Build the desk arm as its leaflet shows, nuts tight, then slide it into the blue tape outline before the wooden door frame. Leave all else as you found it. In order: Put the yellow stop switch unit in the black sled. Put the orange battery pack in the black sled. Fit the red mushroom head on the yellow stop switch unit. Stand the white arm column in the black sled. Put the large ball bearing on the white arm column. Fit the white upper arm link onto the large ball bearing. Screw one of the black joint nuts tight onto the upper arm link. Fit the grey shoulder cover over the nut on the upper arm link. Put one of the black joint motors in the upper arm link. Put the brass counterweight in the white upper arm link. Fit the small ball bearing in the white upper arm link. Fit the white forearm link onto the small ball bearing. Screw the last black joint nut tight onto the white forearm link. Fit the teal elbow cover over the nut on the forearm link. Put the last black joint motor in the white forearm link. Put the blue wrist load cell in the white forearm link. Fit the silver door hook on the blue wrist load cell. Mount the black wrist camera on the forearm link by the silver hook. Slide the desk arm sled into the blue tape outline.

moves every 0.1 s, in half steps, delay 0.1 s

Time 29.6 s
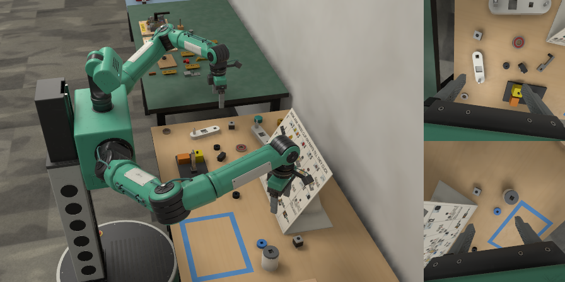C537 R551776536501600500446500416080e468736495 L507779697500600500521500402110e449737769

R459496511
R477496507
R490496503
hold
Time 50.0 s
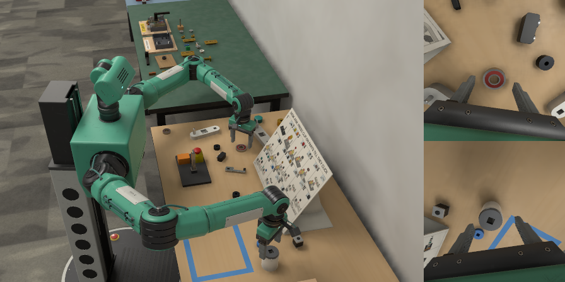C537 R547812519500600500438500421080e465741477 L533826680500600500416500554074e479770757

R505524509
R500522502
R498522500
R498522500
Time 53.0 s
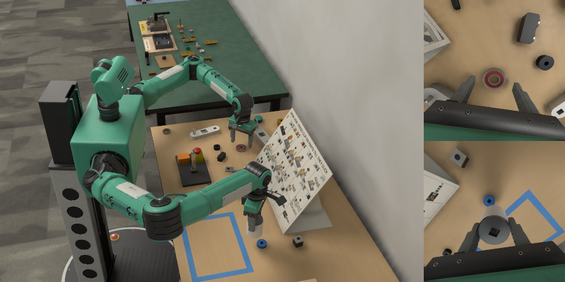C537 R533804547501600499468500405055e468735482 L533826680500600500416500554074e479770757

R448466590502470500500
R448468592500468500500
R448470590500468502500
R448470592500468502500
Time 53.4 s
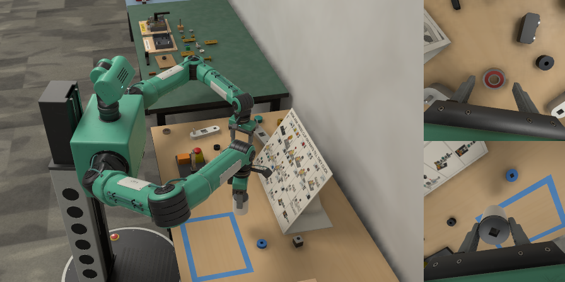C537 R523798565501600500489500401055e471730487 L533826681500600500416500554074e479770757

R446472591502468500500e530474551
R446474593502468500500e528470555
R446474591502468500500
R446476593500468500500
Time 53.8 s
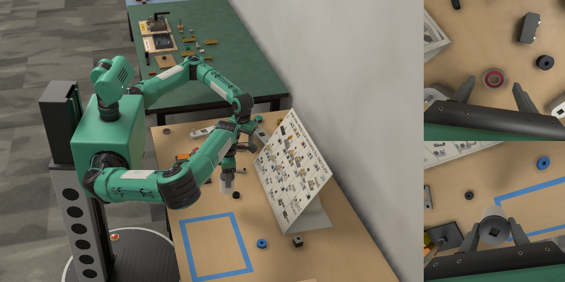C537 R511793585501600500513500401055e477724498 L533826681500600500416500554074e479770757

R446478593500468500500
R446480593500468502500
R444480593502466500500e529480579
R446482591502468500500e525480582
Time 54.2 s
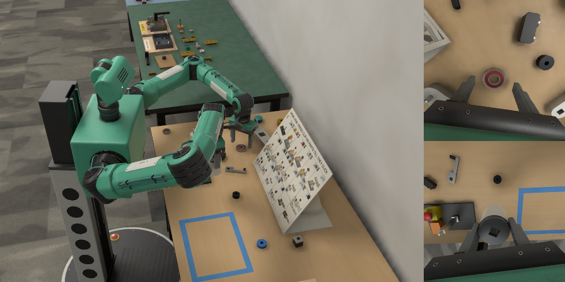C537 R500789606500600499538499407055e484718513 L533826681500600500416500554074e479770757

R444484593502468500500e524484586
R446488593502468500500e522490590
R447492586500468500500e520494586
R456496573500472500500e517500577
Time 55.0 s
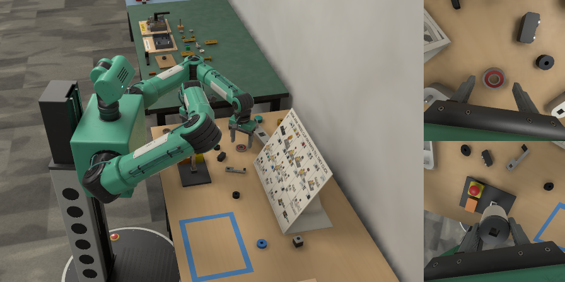C537 R481786638500600500571500430055e492714548 L533826681500600500416500554074e479770757

hold
hold
hold
hold
hold
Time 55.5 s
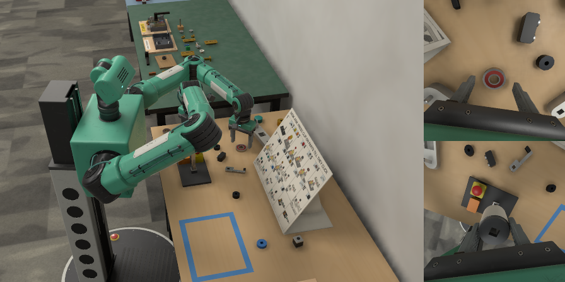C537 R481786639501600501572500430055e492714548 L533826681500600500416500554074e479770757

R500498496
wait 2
R498498498
hold
R498500498
R493508495498498500500
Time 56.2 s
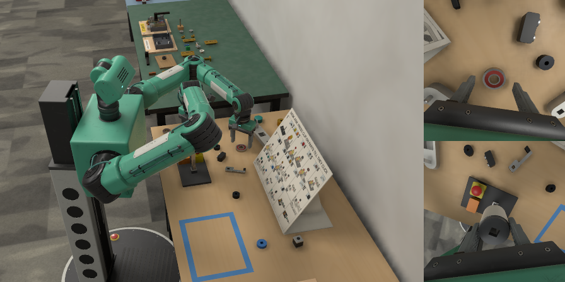C537 R481787639501600501572500430055e492714548 L533827681500600500416500554074e479770757

R489516493
R491520495
R496522496
R498520498
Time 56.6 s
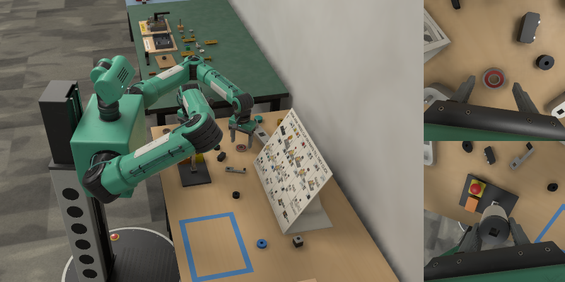C537 R480790638500600500572499431055e493715549 L533826681500600500416500554074e479770757

R498516498
R498514498
R498514496
R498508498
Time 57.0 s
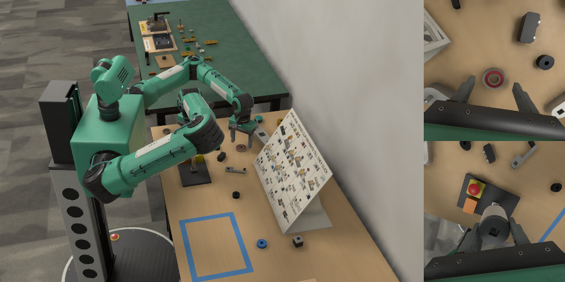C537 R480795638500600500572499431055e494717549 L533826681500600500416500554074e479770757

R498500498
hold
hold
R498516498
R498536498
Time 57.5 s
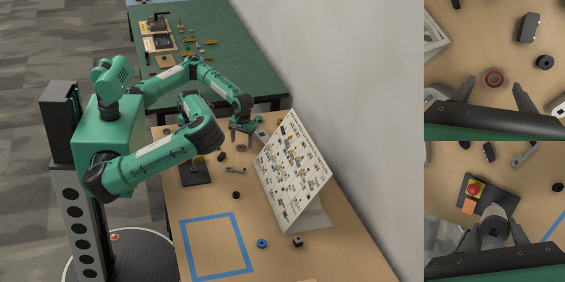C537 R480796638500600500572500431055e495718550 L533826681500600500416500554074e479770757

R498544498
R498546498
R498556496
R498564496
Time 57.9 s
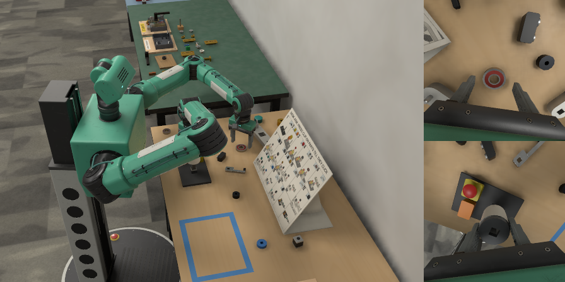C537 R480805638500600500572500431055e497721552 L533827681500600500416500554074e479770757

R498554498
R498538498e508516513
R498524498
R498514496
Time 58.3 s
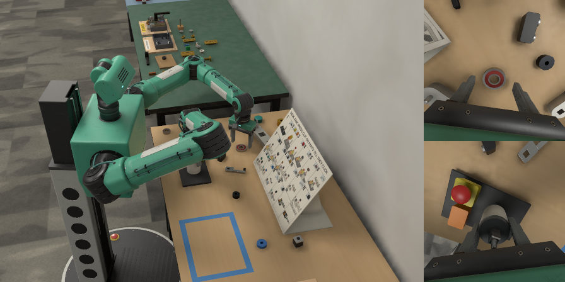C537 R480818638500600500572500431055e499726555 L533827681500600500416500554074e479770757

hold
R498504498
hold
hold
R498502498500500500511
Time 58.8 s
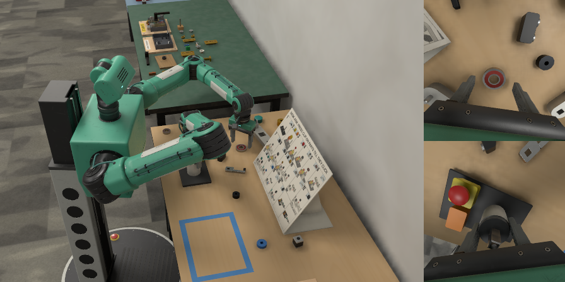C537 R480819638500600500572500431055e500727555 L533826681500600500416500554074e479770757

R498500498
R498498498
hold
hold
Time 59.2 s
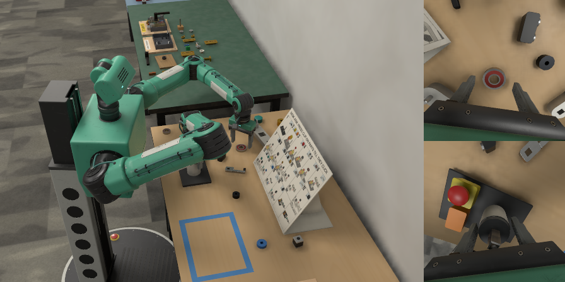C537 R480819638500600500572500431066e500727555 L533827681500600500416500554074e479770757

hold
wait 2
R498476498
R498452498
R499428494500498500500
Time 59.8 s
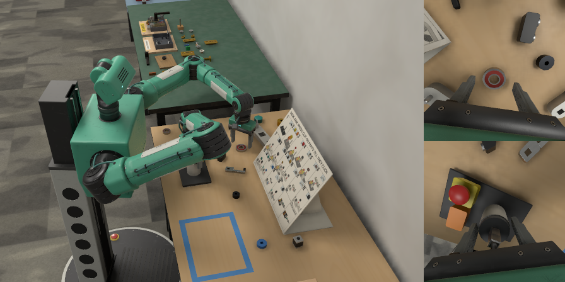C537 R480817638500600500572500431066e499726555 L533827681500600500416500554074e479770757

R505414489500496500500
R525414471500492500500
R545422451500486500500
R557432437500480500500
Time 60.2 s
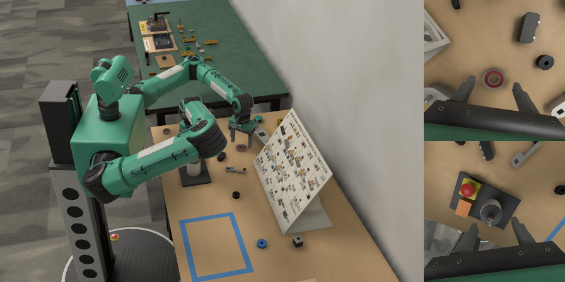C537 R484798633500600500576500435066e495720542 L533826681500600500416500554074e479770757

R563440433500478500496
R567448430500478500500e486508427
R568452428498476498496
R570456426498476498500
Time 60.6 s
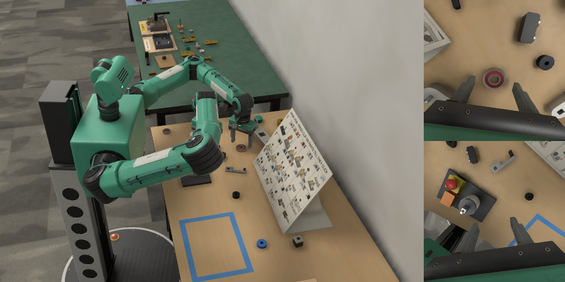C537 R497786620500600500585500447062e492721528 L533826681500600500416500554074e479770757

R572462423500476500496
R572468423500476500500
R572470421500476498500
R572474421498474498500
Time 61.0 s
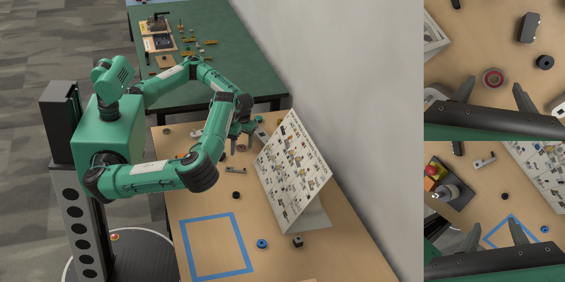C537 R515777602500600500594500466054e488727511 L533827681500600500416500554074e479770757

R572478421498474498500e488516467
R574484421500474500500
R575488419500474500497
R575496419500474498500
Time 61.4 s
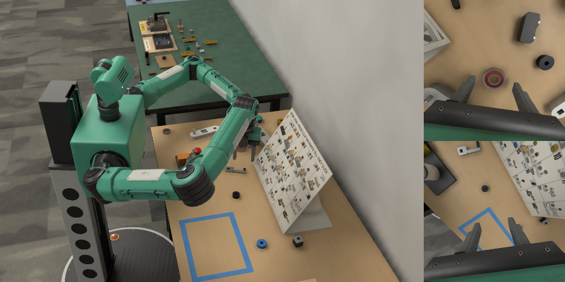C537 R530773587500600500598500483054e486730505 L533827681500600500416500554074e479770757

R574502421498474498500
R574510423498476498500
R574518423500476498500
R570528424500474498500e507524495
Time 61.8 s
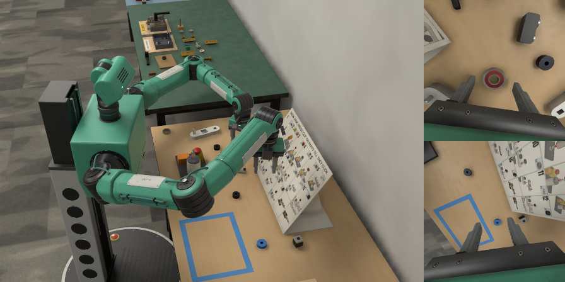C537 R549774567500600500600500505051e487737500 L533826681500600500416500554074e479770757

R568540426500476498500e510524499
R565554432500478498500
R558566439498480498500
R550578448498482498500
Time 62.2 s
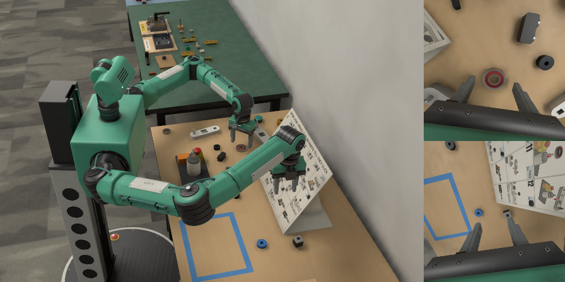C537 R564785551500600500597500522051e488744499 L533826681500600500416500554074e479770757

R542588459500486498500
R531598468500490498500
R522598477500492498500
R513586487
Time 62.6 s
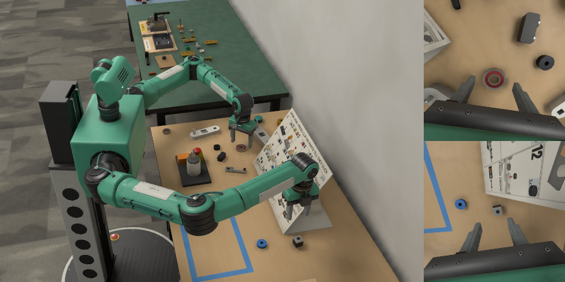C537 R573805543500600500595500532051e491755499 L533826681500600500416500554074e479770757

R505566493500498498500
R500548498
R498532500
R498514500500500500500
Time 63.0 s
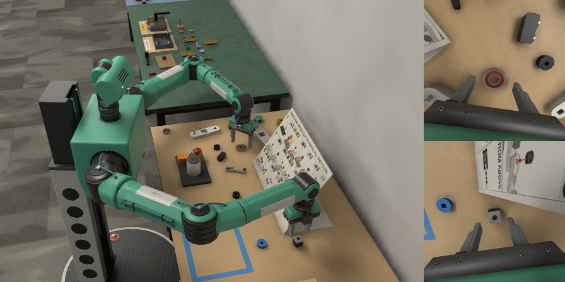C537 R575819541501600500594499534051e491760498 L533826681500600500416500554074e479770757

hold
R498498500
hold
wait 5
L498508500
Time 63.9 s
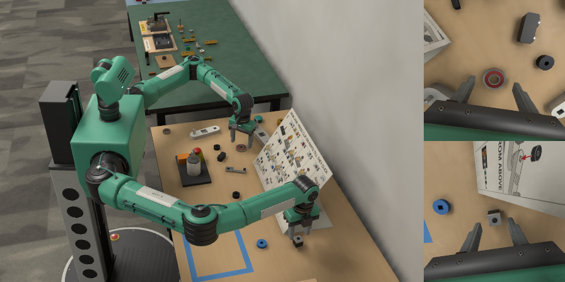C537 R575820541500600500594500534051e492761499 L533826681500600500416500554074e479770757

L498518500
L498520500
L498518500
L498514498
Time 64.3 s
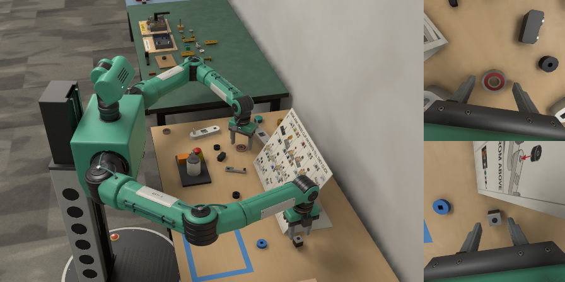C537 R575820541500600500594500534051e492761499 L533830681500600500416500554074e479772757

L498508498
hold
hold
L500498500500500498460
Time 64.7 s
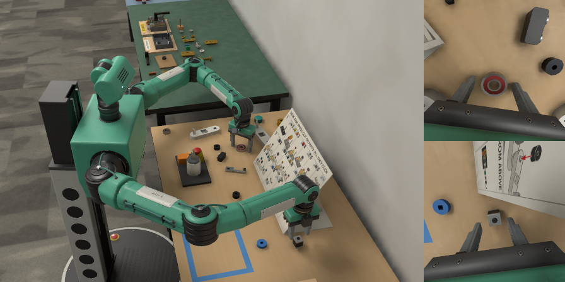C537 R575820541500600500594500534051e492761499 L533832680500600500416500554074e479773757

L500498500500500498460
L498498500500500500460
L498498500500500500460
L498498498500500500490
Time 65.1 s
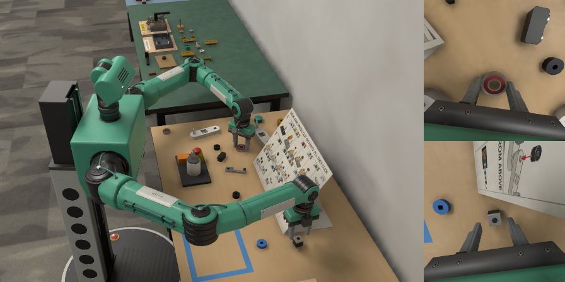C537 R575820541500600500594500534051e492761499 L533832681500600500416500554048e479773757

L498498498500500500490
L498498500500500500490
hold
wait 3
L496478496500498500500
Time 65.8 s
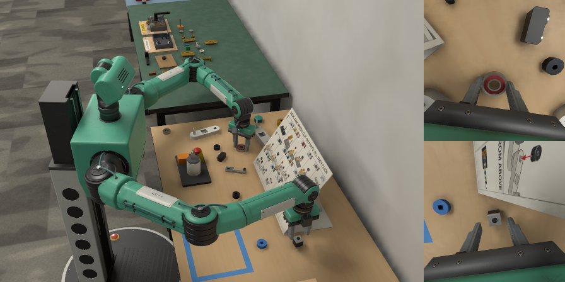C537 R575820541500600500594500534051e492761499 L533832681500600500416500554048e479773757

L489456493500494500500
L476440481500484500500
L462434470500476500500
L455434461500470500500
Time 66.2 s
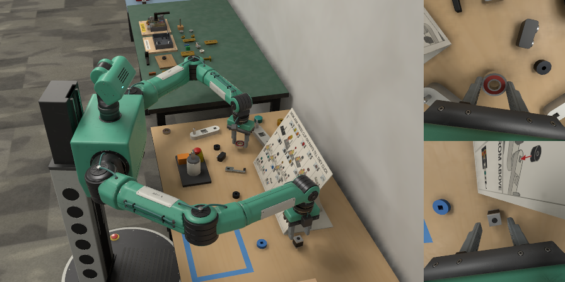C537 R575820541500600500594500534051e492761499 L529822678500600500411500546048e479769757

R498498500 L449442457500464500500e515470486
L447448458500462500500
L447454458500464502500
L447460456500464502500
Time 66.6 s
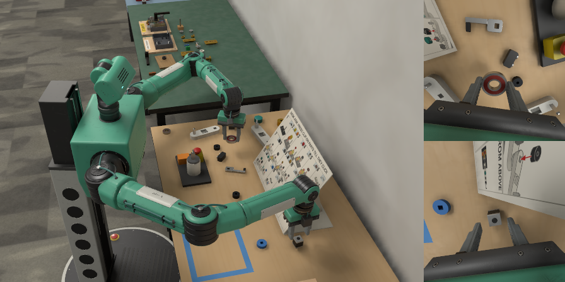C537 R575820541500600500594500534051e492761499 L520811670501600500403501524048e481764755

L449464455498464500500
L449466457498464500500
L447468458500464500500
L447472458500462500500
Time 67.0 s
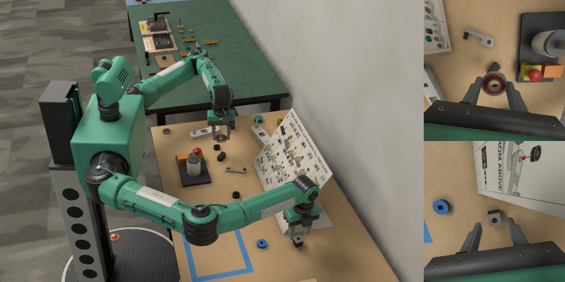C537 R575820541500600500594500534051e492761499 L507803659501600500400501493048e487758749

L447476458500462502500e523470471
L447480458500464502500
L449482457500464500500
L447486456498464500500
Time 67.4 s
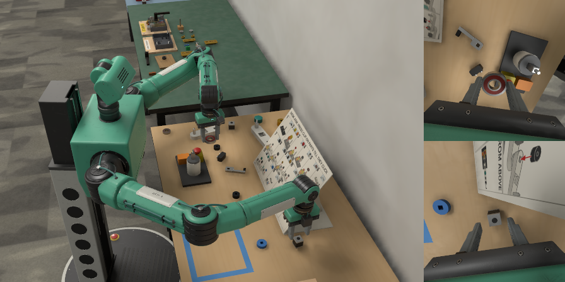C537 R575820541500600500594500534051e492761499 L497798651500600501405501469048e490753743

L447490458498464500500
L449496461500466500500
L456500463500468500500
L465502472498474500500
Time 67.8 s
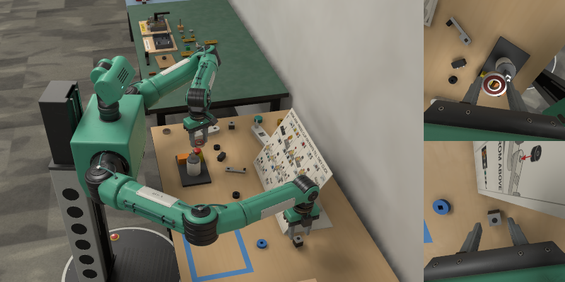C537 R575820541500600500594500534051e492761499 L484797641501600501419501441048e497745731

L474502483498482500500
L487502493
L496500498
hold
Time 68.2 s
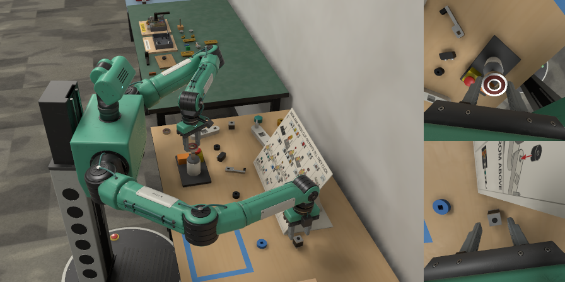C537 R575820541500600500594500534051e492761499 L480797638500600500426501433048e499744728

hold
L500502502500500502500
L503506506
L503514506
